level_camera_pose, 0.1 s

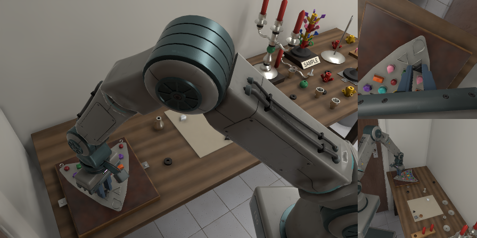R -189 688 399, -1 100 -1, -50 -1 -87, 17. Base. Camera 746, 2 71 70, 100 -2 0
R453672350499600499450499413017 B500500500

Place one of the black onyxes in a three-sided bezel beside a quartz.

R453673350499600499450499413000
